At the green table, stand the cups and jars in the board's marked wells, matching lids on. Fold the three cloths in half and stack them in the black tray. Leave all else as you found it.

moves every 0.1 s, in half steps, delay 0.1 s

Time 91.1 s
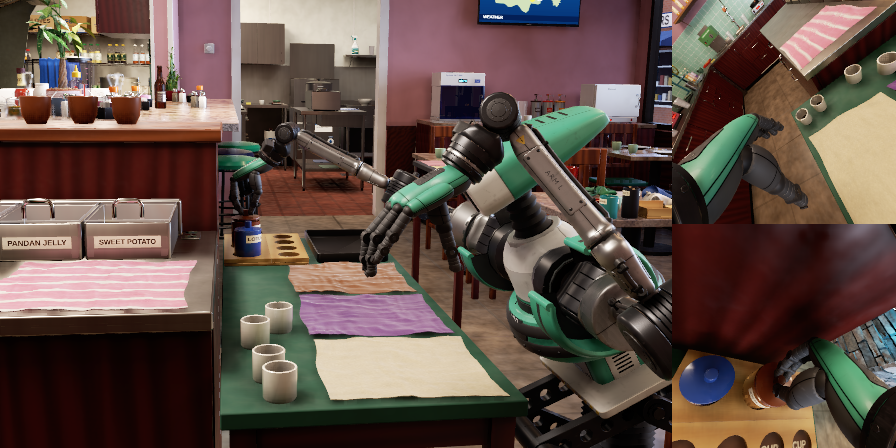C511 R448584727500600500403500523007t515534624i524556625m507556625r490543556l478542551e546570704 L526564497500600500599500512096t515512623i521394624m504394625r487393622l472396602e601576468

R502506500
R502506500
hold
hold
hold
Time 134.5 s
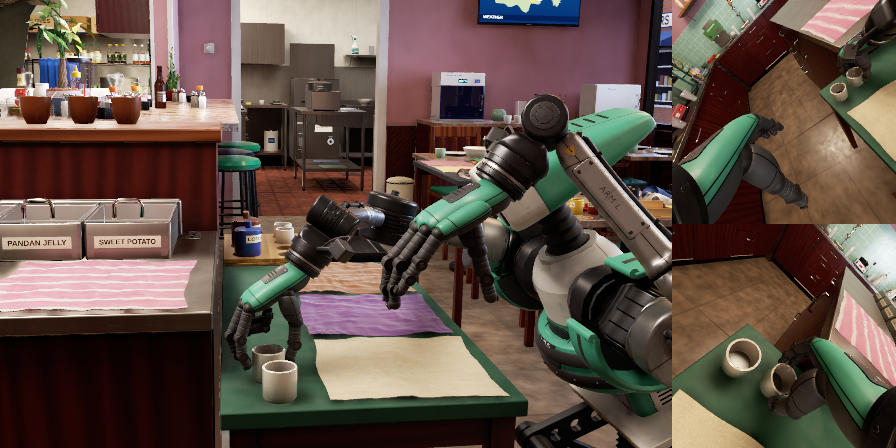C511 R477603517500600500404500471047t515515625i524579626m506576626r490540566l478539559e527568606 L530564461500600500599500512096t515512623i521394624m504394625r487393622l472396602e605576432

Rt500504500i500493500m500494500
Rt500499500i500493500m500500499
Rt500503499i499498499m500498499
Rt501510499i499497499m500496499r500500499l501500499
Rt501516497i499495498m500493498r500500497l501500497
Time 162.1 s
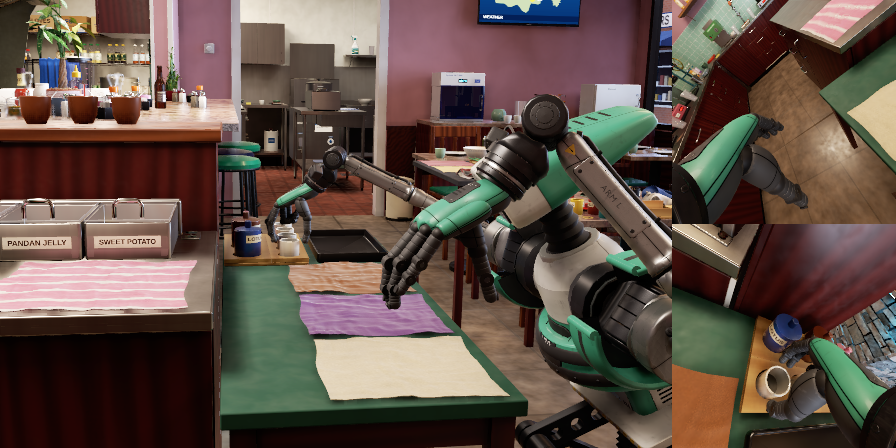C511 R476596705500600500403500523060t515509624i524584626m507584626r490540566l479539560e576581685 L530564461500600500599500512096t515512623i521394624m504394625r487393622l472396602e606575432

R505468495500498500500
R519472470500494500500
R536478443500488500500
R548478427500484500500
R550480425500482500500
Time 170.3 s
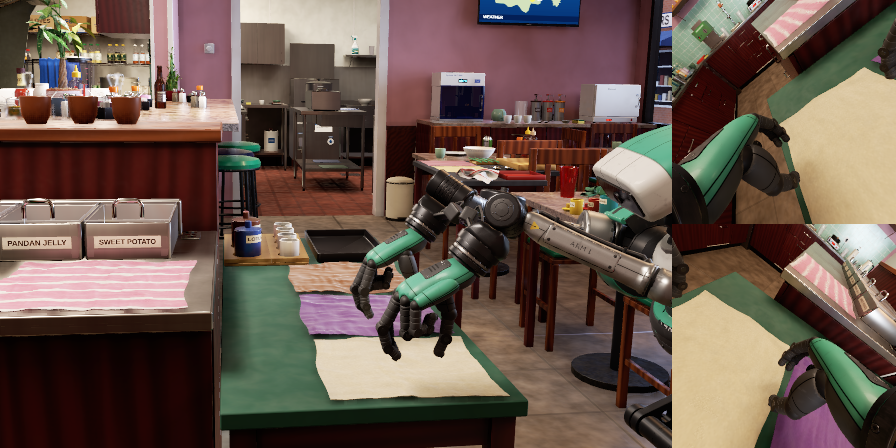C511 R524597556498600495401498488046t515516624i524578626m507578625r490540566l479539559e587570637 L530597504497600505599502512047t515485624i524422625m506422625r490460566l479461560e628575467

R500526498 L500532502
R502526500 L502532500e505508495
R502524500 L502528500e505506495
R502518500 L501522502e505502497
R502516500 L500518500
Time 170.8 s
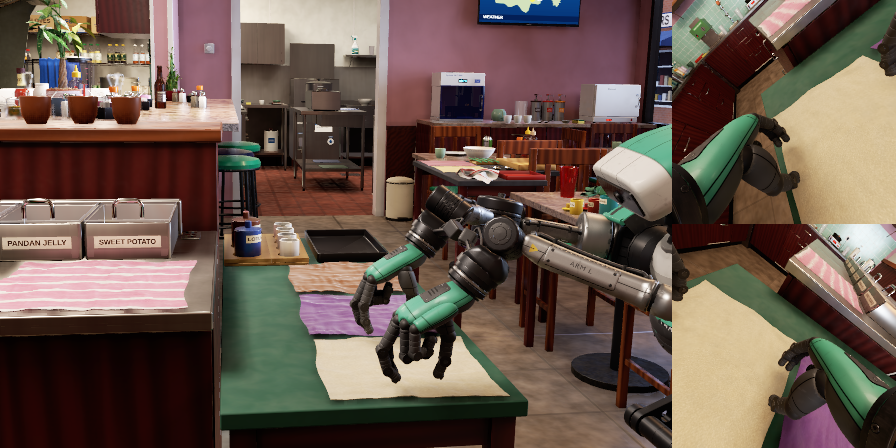C511 R524603556498600495401498488046t515516624i524578626m507578625r490540566l479539559e586573638 L530605505497600505599502512047t515485624i524422625m506422625r490460566l479461560e629577466

R500510500 L500510500
R502512500 L502512500
R500506500
L500502500
hold
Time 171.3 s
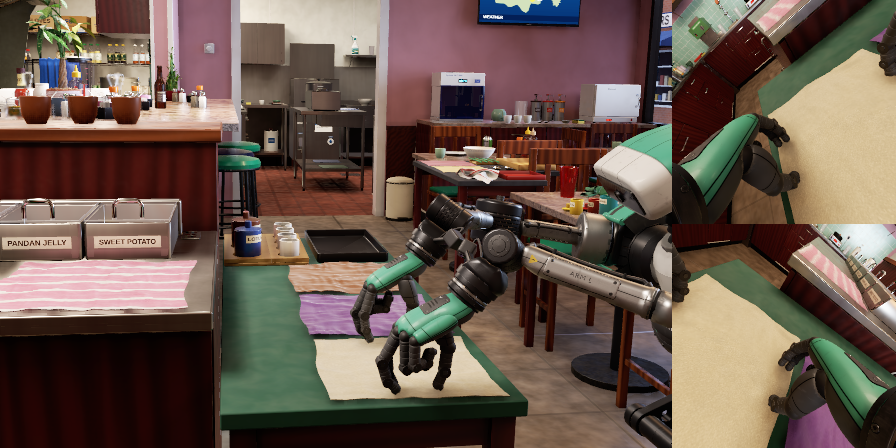C511 R524607556498600495401498488046t515516624i524578626m507578625r490540566l479539559e586575639 L530609505498600505599502512047t515485624i524422625m506422625r490460566l479461560e629578465

hold
hold
R500504500 L502502500
R500506500 L502506500
hold
hold
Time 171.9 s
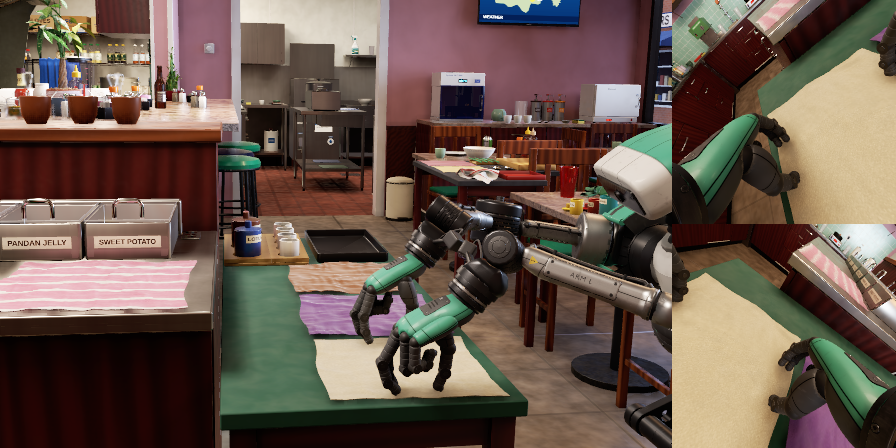C511 R524607556498600495401498488046t515516624i524578626m507578625r490540566l479539559e586575639 L530609505498600505599502512047t515485624i524422625m506422625r490460566l479461560e630578465

hold
R502502500 L500502500
R502504500 L500504500t500499500
hold
R500504500500500498500
hold
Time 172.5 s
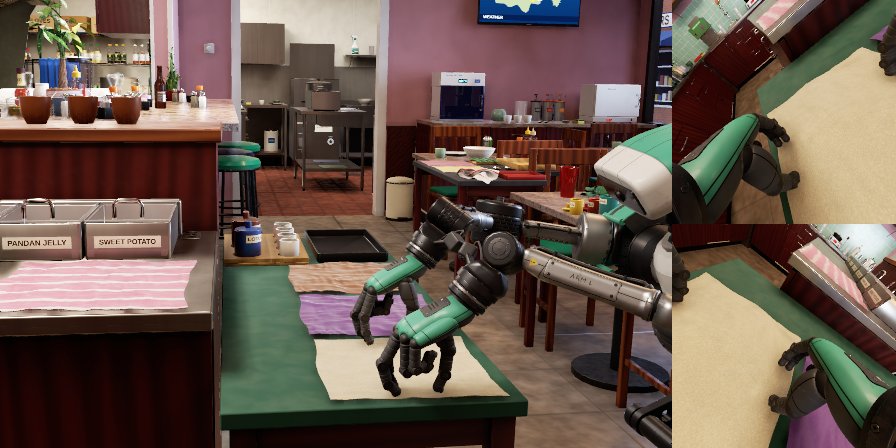C511 R524608556498600495401497488047t515516624i524578626m507579625r490540566l479539559e586575639 L530609505498600505599502512047t515484624i524422625m506422625r490460566l479461560e630578465

Rm499499500
Lt499499501
Rt500505500i500495500m500495500 Lt500495500i500505500m500505500
hold
R500502502i500495500 Lt500495500i500505500m500505500
Rt500504500i500494500m499500500 Lt500495500i500505500m500505500
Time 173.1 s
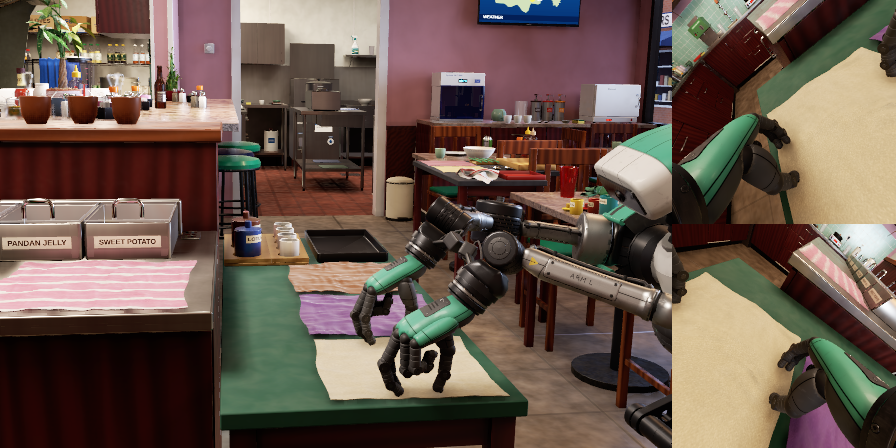C511 R524608556498600495401498488041t515520624i524574626m507577625r490540566l479539559e586575639 L530609505498600505599502512042t515484625i524427625m506426625r490460566l479461560e630578465

Rt500504500i500495500 Li500505500m500505500
Ri500494500m500501500 L498504500t500494500i500505500m500505500
Rt500504500i500494500 Li500505500m500505500
Rt500504500i500494500 Lt500498500i500505500m500505500
Rt500504500i500494500 Li500505500m500505500
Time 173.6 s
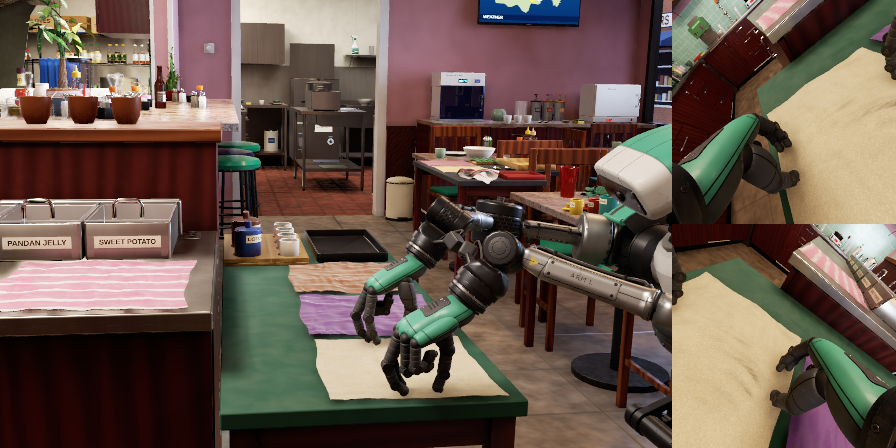C511 R524608557499600495401498488033t515524625i524565626m507577625r490540566l479539559e586575639 L530609505498600505599502512034t515483625i524434625m506433625r490460566l479461560e629578465

Rt499505500i500494500 Li500505500m500505500
Rt499505500i500494500 Li500505500m500505500
Rt499506499i500494499 Li500505500m500505500
Rt500506499i500494499 Li500505500m500505500
Rt500506499i500494500 Li500505500m500505500
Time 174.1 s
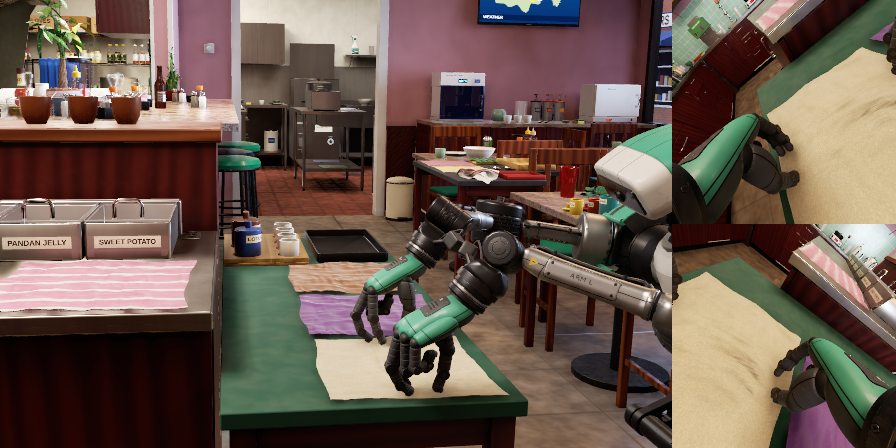C511 R524607557499600495401498488024t515528625i524556625m507578625r490540566l479539559e586575639 L530609505498600505599502512027t515483625i524441626m506441626r490460566l479461560e629578465

Rt500504500 Li500506500m500505500
Ri500495500 Li500506500m500505500
Rt499503500i500494499 Li500506500m500506500
Rt499505500 Li500506499m500506500
Lm500506499
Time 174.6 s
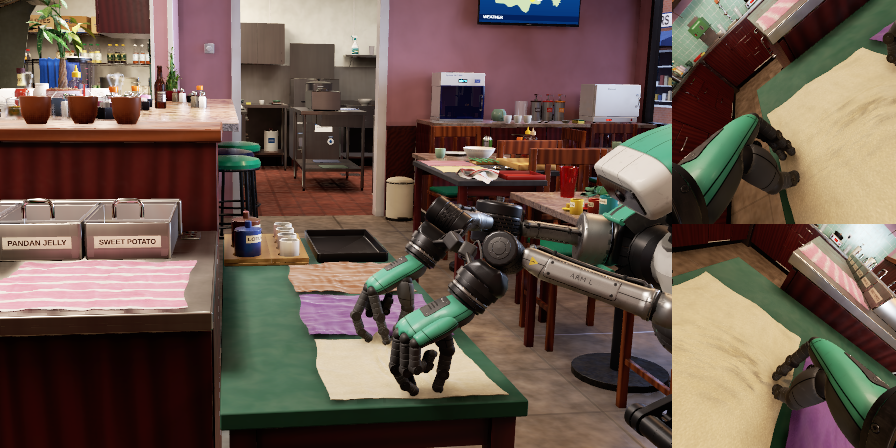C511 R524608557499600495401498488016t515532625i524549625m507577625r490540566l479539559e586575639 L530609505498600505599502512020t515483625i524449626m506448626r490460566l479461560e629578465

Rt500506500 Lt501485498i498505498m500504497r500500499l500500499
Rt500507499 Lt502472494i496510496m499511494r500500497l500500498
R498504500t500508499 Lt504460487i494515493m498514491l501500497
Rt500505499 Lt504466486i495514493m498514492r500500497
Rt501518494i498494498m499493499r500500498l500500499 Lt503473487m498511493r500500497l501499497
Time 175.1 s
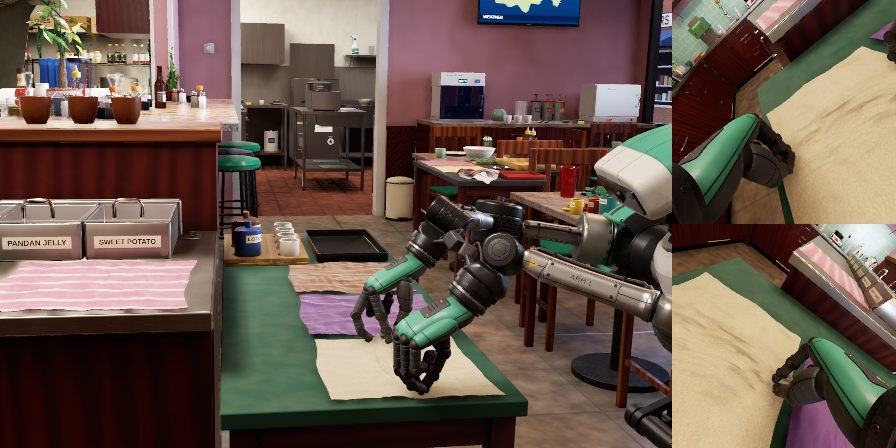C511 R524607557499600495401498488012t515535625i524546624m507578625r490540566l479539559e586575639 L530610505498600505599502512000t516464622i522456623m506458621r490460564l479461558e630579465

Rt503531486i495489494m499485496r500500497l501500497 Lt499502502i501497501m501494504r500500503l500500502
Rt505537480i493485492m499481494 Lt500500503m501493505
Rt506529483r500500497 Lt500499502m501494504
Rt506518489i495490494m500492497r500500497l501500498 Lt499496501
Rm500492498l501500498 Lt499495500
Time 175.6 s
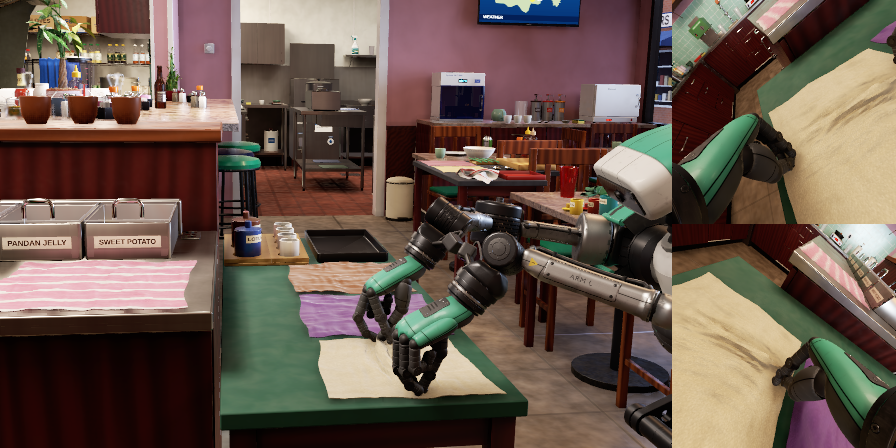C511 R524608556499600495401498488000t513555618i523542622m506566622r490540563l479539557e586575639 L530609505497600505599502512000t516463624i524452625m506455624r490460566l479461559e630579465

Rt506516491i496491495m500493498r500500498l500500498 L500498500t499499500i499493501m501490501
Rt504503498i500501500m500498500r499500500l500501500 L500494500t499506500i501487502m501485501
R500498500t502478505i503519504m500506502r500500502l500500502 L500490500t499514500i500484501m501482501
Rt502464507i503534504m501511503r500499503 L500486500t499518500i500483500m499482500
Rt503464507i502531503m501512503r500500502l500500502 L500488500t500518500i499482499m499481500
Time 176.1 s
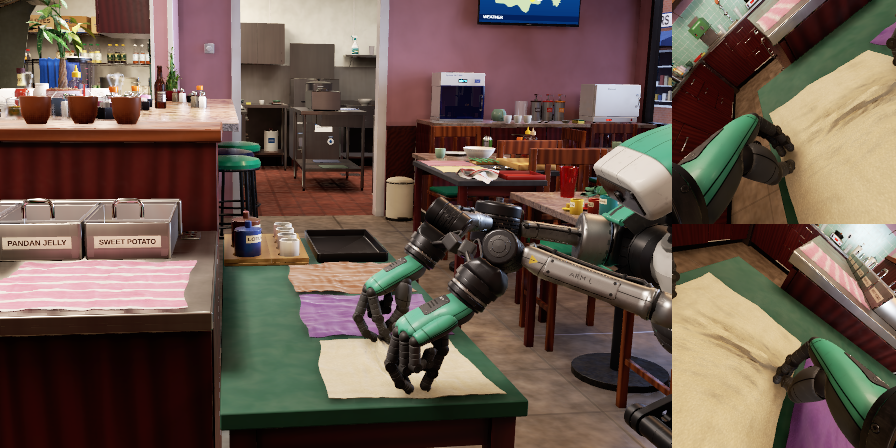C511 R524608557499600495401498488000t512549619i523548623m506568623r490540562l479539556e586575639 L530608505498600505599502512016t515470625i525439626m507439625r490460566l479461559e629578465

Rt502475503m501511502r500500502l500500502 L500492500i499486500
Rt500489500i499512499m500508501r500500502 Li500491500
Rt500494499i499510499l500500502
Rt500498499r500500502
Ri500502500
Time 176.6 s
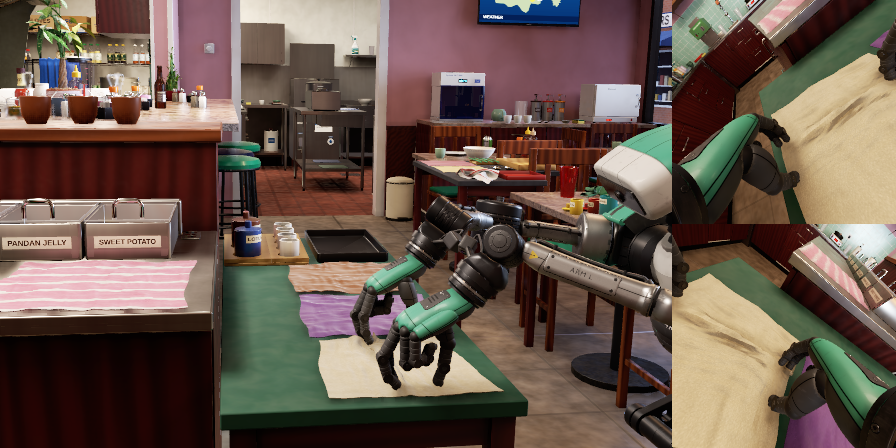C511 R524607556499600495401498488049t515515624i524580625m506579625r490540565l479539559e586575639 L530607505498600505599502512047t515484625i524422626m506422625r490460566l479461559e629578465

Rt500501500i500497500
hold
Ri500497500m500503500
hold
hold
Rm500502501
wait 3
Rm500501501
hold
hold
R500492500 L500496500
R500484500 L500492500
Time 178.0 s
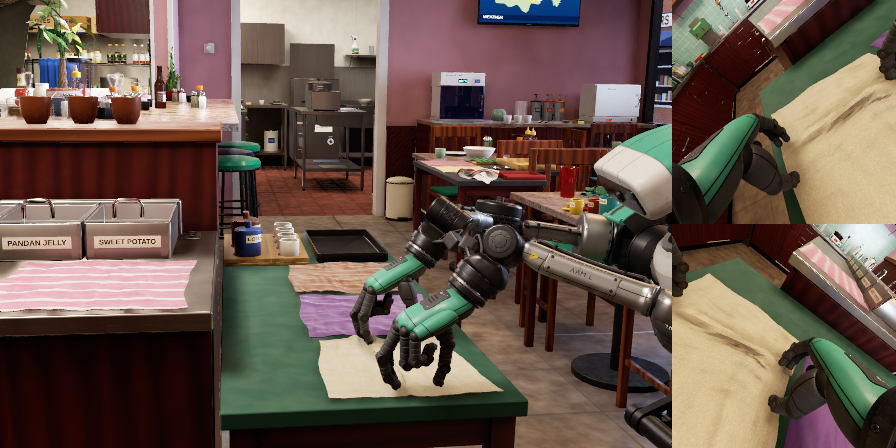C511 R524607556499600495401498488047t515516624i524578625m506578625r490540566l479539559e586575639 L530607505498600505599502512047t515485625i524422626m506422625r490460566l479461559e629578465

R500476500 L500488500
R502476500m500499499 L502488500
R502482500m500498499
hold
hold
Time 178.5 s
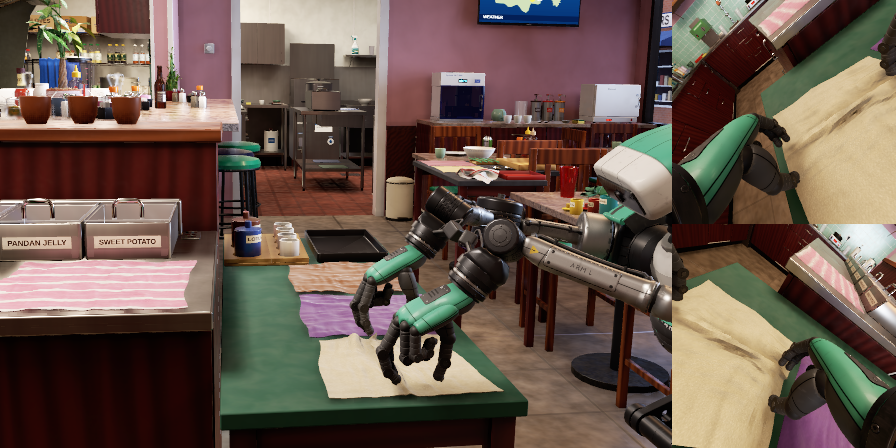C511 R524603557499600495401498488047t515516624i524578625m506579625r490540566l479539559e586573638 L530605505497600505599502512047t515485625i524422626m506422625r490460566l479461559e629577466

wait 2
Li500499500
Lt500506501i499492501m500495501r500501505l500500501
R500500500 Lt500516501i498485501m499486501r499499524l501502514
Lt500524499i498477499m498477500r497474550l499490538
Lt500522497i498480497m498477499r496446551l494458547
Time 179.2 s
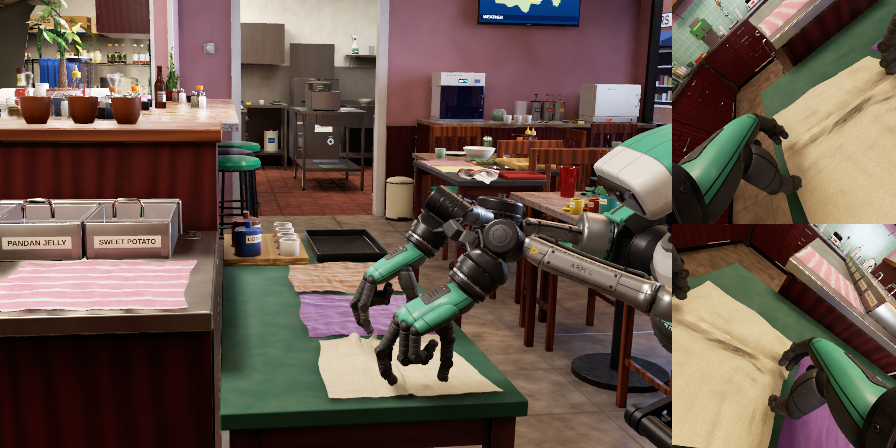C511 R524603557499600495401498488047t515516624i524578625m506578625r490540566l479539559e586573638 L530605505498600505599502512067t515495626i523411627m506414627r490462581l480463567e629577466

Lr498436530l491438530
Ll494448507
Ll498471494
Lm500499500r500493498l501489495
hold
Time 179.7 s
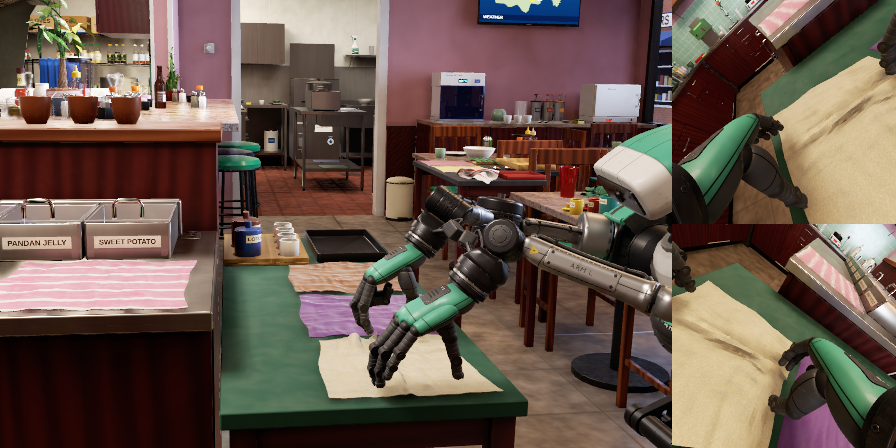C511 R524603557499600495401498488047t515516624i524578625m506578625r490540566l479539559e586574638 L530605505498600505599502512096t515512623i521394624m504394625r487396622l472399604e629577466

Lr500498500l500498499
hold
hold
Rt500497500i500503501m500501500
Rt500490501i499512502m500508501r500497509l501499504
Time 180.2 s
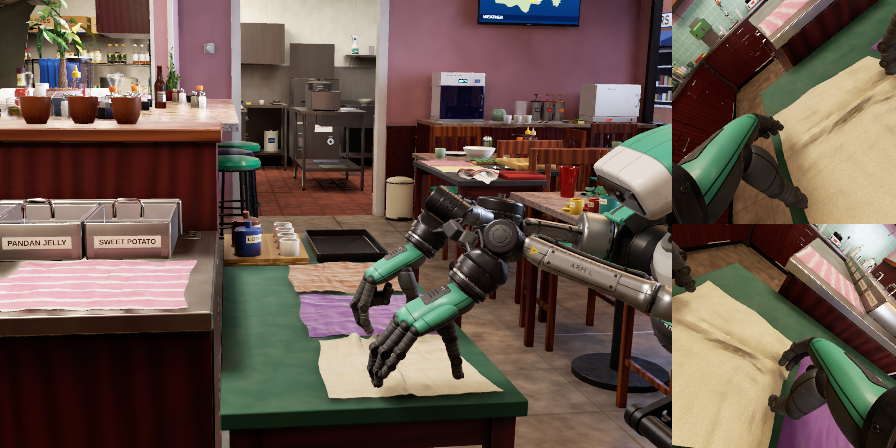C511 R524603557499600495401498488047t515516624i524578625m506578625r490540566l479539559e586574638 L530605505498600505599502512096t515512623i521394624m504394625r487393622l472396602e629577466

Rt500480500i498518501m499518501r498510538l501498523
Rt500476499i498523498m498524500r496542554l498520545
Rt500481498i498516497m498521499r496560545l491554542
Ri499510498r499551520l492564521
Rr501528502l495543501
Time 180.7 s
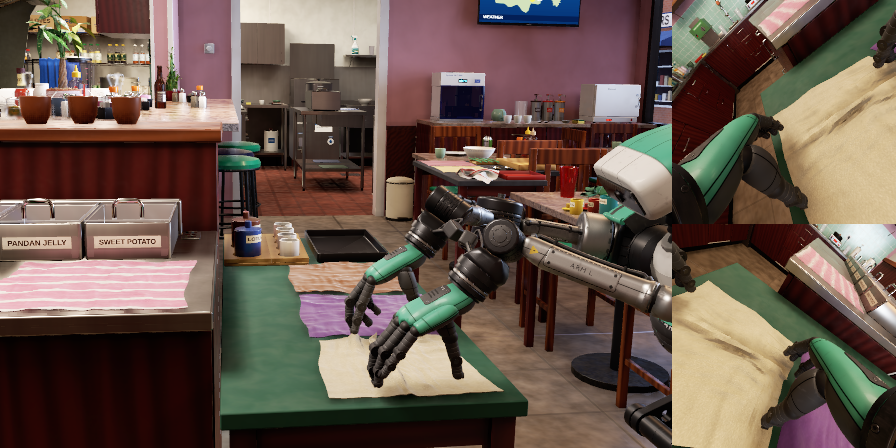C511 R524603557499600495401498488096t515490624i521604625m505604626r486584624l474571609e586574638 L530605505498600505599502512096t515513623i521394624m504394625r487393622l472396602e629577466

Rr501516497l500520493
Rr500510498l500507496
Rl500505497
hold
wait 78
R516492500
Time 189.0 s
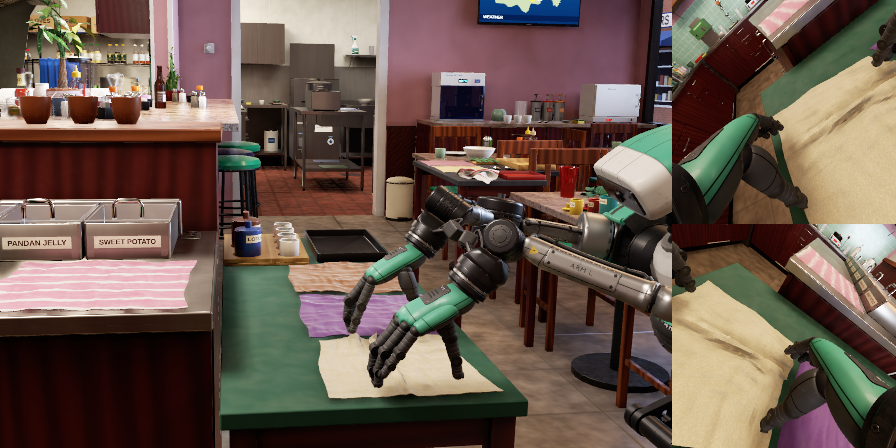C511 R524603557499600495401498488096t515488623i521606624m504606625r487607622l472602603e586574638 L530605505498600505599502512096t515513623i521394624m504394625r487393622l472396602e629577466

R531486499
R541480499
R543482500
R549494499502500499500
R558506499504500499500e503492515
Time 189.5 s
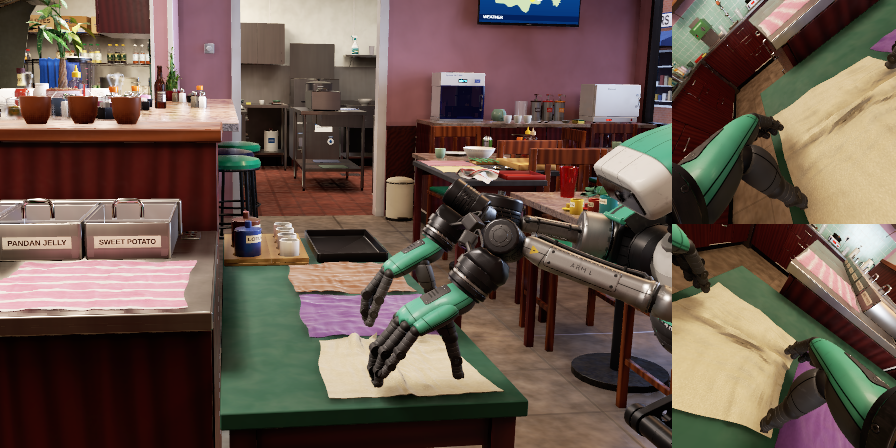C511 R532600556499600495401498488096t515488623i521606624m504606625r487607622l472602603e586572641 L530605505498600505599502512096t515513623i521394624m504394625r487393622l472396602e629577466

R564512500504500499500e503492515
R566512501505500497500
R566512501505500497500
R562514500507500497500
R541514501
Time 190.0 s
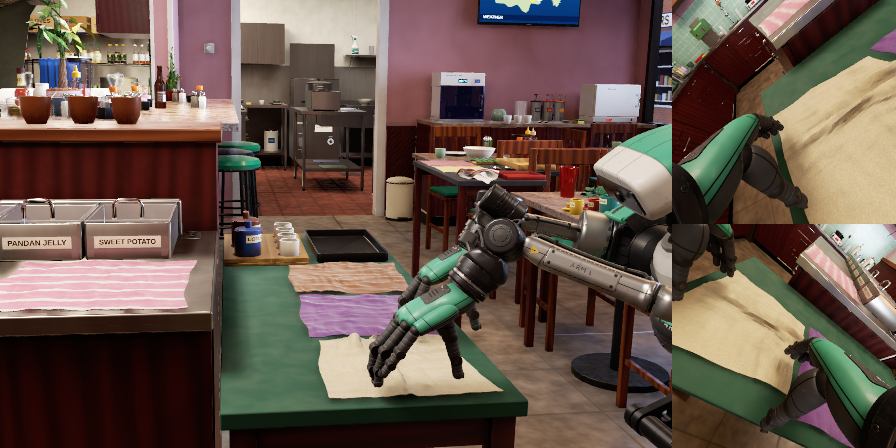C511 R548603557500600499401499488096t515488623i521606624m504606625r487607622l472602603e587571644 L530605505498600505599502512096t515513623i521394624m504394625r487393622l472396602e629577466

R518514500
R504514501
R502512499
R502508499
R502504500
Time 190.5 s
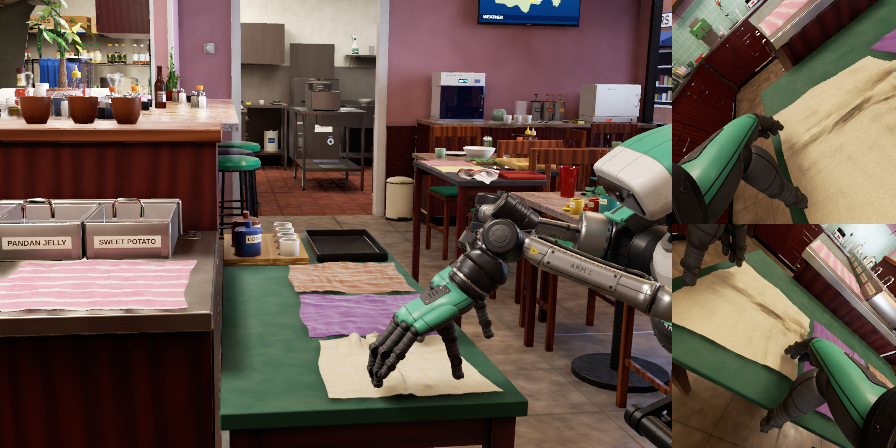C511 R552607557500600500401500488096t515488623i521606624m504606625r487607622l472602603e587573644 L530605505498600505599502512096t515513623i521394624m504394625r487393622l472396602e629577466

R500504500
hold
R500502500
hold
hold
hold
hold
Rm499500500
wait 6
Rm500500501
hold
hold
R500502500
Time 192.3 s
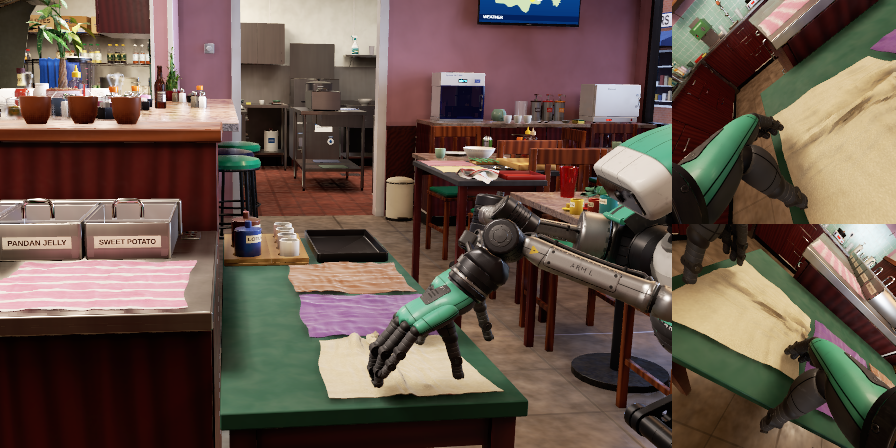C511 R552608557500600500401500488096t515488623i521606624m504606626r487607622l472602603e587573644 L530605505498600505599502512096t515513623i521394624m504394625r487393622l472396602e629577466

Rm499500500
hold
hold
hold
Rm499500499
hold
hold
hold
hold
Rm500500501
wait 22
Rm499500500
hold
hold
hold
hold
hold
hold
hold
hold
hold
hold
Rm500501500
hold
hold
hold
R500502502
R502504500
R506504501
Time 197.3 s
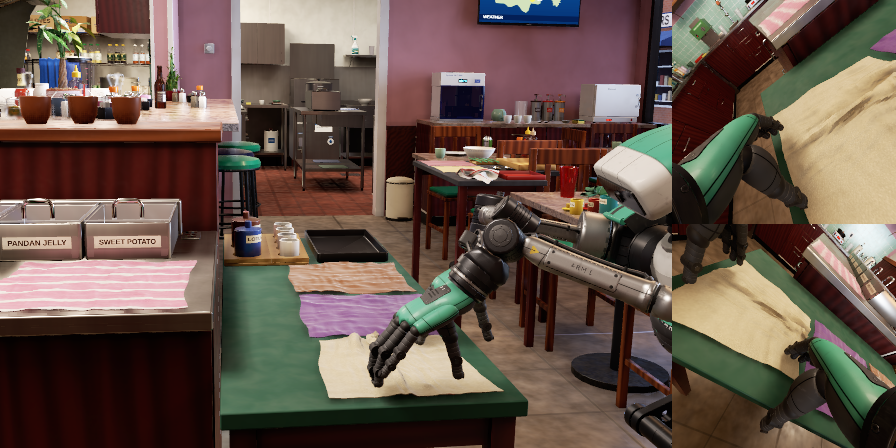C511 R552608557500600500401500488096t515488623i521606624m504606625r487607622l472603603e587573644 L530605505498600505599502512096t515513623i521394624m504394625r487393622l472396602e629577466

R510504502m499500500
R512502503
R514502501
R514502501m499495501
R514500501m500494501
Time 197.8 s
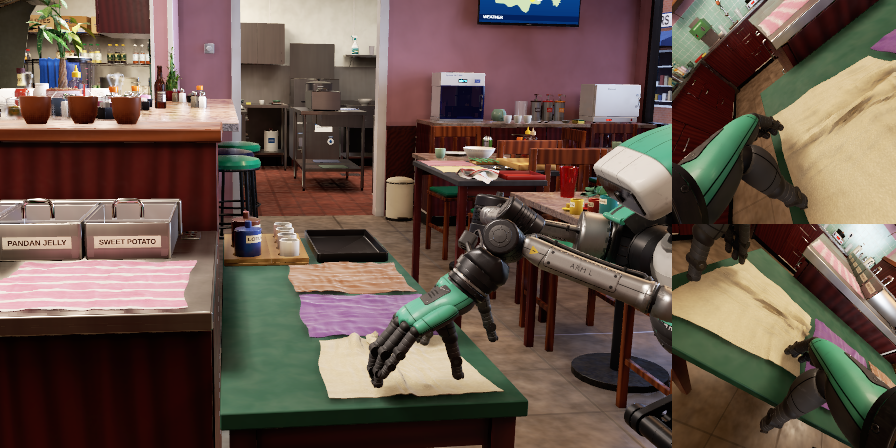C511 R554608557499600500401499488096t515488623i521606624m504611624r487607622l472603603e587573645 L530605505498600505599502512096t515513623i521394624m504394625r487393622l472396602e629577466

Rm500493501
Rm500493502
R502502500m500493502
hold
Rm500493501
hold
Rm500492501
hold
Rm500492502
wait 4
